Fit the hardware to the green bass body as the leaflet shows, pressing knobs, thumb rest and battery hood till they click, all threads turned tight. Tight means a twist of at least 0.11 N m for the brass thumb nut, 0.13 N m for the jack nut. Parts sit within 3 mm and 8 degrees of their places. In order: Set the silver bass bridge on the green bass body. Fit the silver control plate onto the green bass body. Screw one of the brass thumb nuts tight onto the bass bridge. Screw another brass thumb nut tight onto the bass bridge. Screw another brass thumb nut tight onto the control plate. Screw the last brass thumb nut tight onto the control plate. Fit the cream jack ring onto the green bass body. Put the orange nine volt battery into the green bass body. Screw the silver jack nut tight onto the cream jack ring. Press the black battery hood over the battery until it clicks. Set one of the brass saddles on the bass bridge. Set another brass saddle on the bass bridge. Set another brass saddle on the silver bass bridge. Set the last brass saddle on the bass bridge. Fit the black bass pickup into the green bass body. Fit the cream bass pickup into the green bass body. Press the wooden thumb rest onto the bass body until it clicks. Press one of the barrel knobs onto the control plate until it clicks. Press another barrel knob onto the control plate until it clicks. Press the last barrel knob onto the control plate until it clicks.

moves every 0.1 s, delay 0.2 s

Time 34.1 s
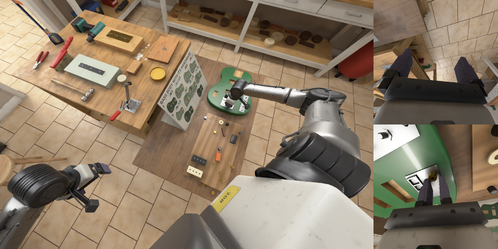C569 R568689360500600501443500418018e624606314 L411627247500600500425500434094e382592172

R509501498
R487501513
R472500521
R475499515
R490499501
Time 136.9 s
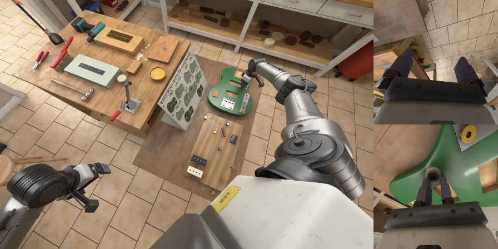C569 R600691402500600500428500430022e606608328 L411627247500600500425500434094e382592172

R509501497
R489500517
R476499528
R478498522
R489498505
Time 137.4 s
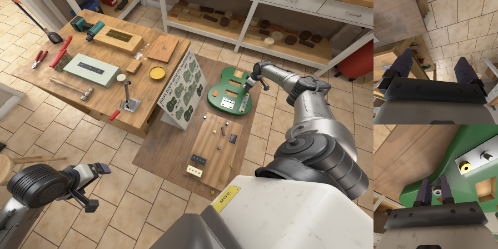C570 R606691397500600499428499430022e611606326 L412627247500600500425500434094e381591172

R510500484
R524501472e533482486
R523502478
R511501495
R494500509
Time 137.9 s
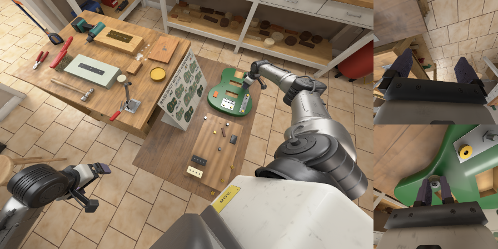C569 R605691397500600500428500430022e613605325 L411627247500600500425500434094e382592172

R485499514
R488498512500500500478
R496499504500500500500
hold
R501501499
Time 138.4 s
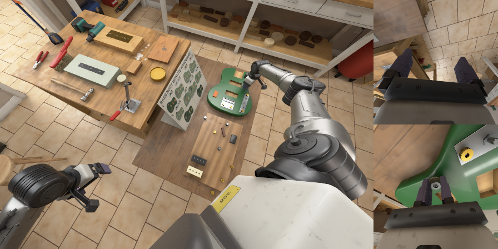C569 R604691398500600499428499430022e610606327 L411627247500600500425500434094e382592172

hold
hold
hold
hold
hold
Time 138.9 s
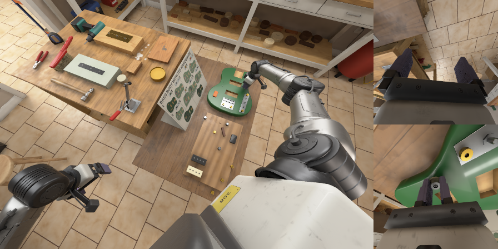C569 R604691398500600499428499430019e610606327 L411627247500600500425500434094e382592172

hold
R500500501500522500500
R500500501500545500500
R501500500500554500500
R500500500500550500500
R500500500500532500500
R500500500500513500500
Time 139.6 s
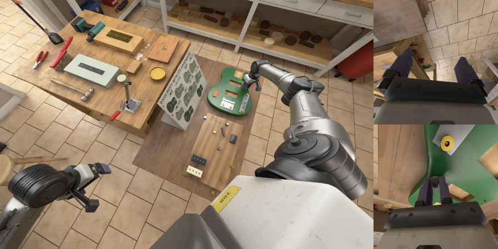C569 R604691398499600500403499475018e610607326 L411627247500600500425500434094e382592172

hold
hold
R499500500500522500500
R499500500500541500500
R499500500500531500500
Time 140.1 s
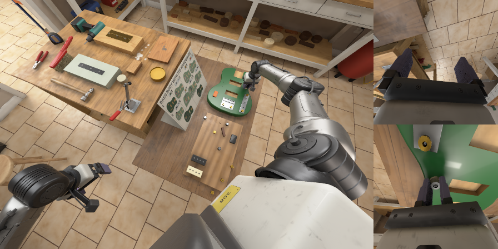C569 R604691398500600500400500503019e610607326 L411627247500600500425500434094e382592172

R499500500500511500500
hold
hold
R499500500500511500500
R499500500500520500500
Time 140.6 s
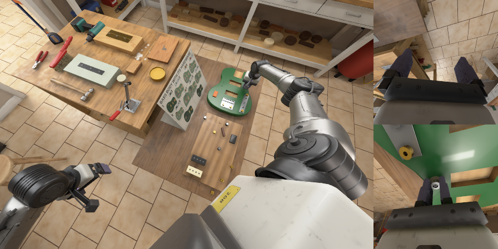C569 R604691398500600500409500541018e610607326 L412627247500600500425500434094e382592172

R499500500500515500500
hold
hold
R499500501500523500500e500497501
R499500501500541500500
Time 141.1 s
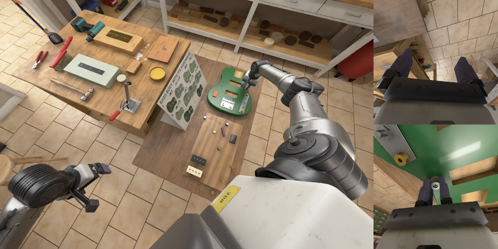C569 R604691398500600500418500557018e610608326 L412627247500600500425500434094e382592172

R499500501501532501500
R498500501501512501500
hold
hold
R499500501
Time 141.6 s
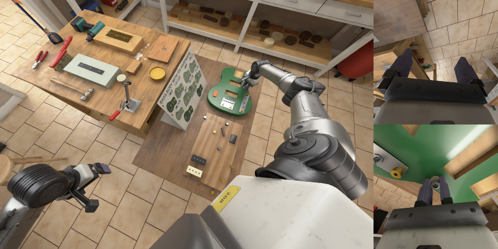C569 R604691398500600500447500585019e610607326 L412627247500600500425500434094e381592172

hold
hold
hold
R499500500500500500500
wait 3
R499500500500500500510
R499500500500500500508
hold
hold
R500500500
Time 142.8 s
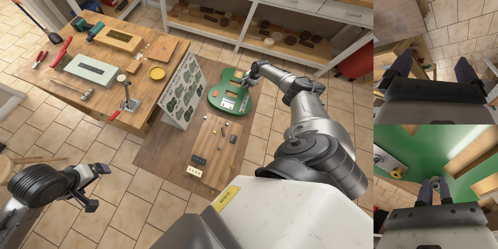C569 R604691398500600500447500585019e610607326 L412627247500600500425500434094e382592172

hold
hold
hold
R500499500
R499491500
R498483496
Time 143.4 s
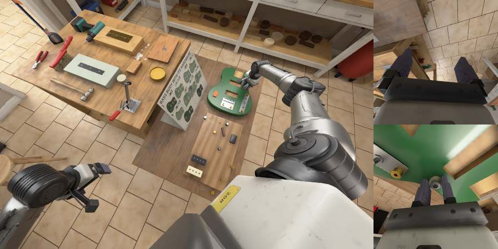C569 R604691398500600500447500585027e610607326 L412627247500600500425500434094e382592172

R494480482500498500500
R488483464500496500521
R483490450500493500500
R480497443500491501500
R480500441499490501500
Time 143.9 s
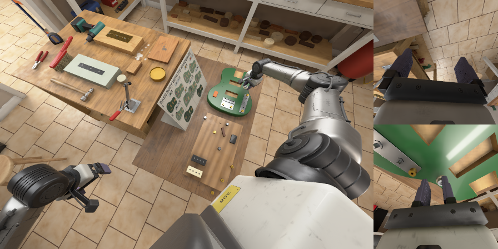C569 R601683390500600501444500583027e621595323 L412627247500600500425500434094e382592172

R480501442499489501500
R481502443499488500500
R481503443499488500500
R481502443500488501500
R481502443500487501500
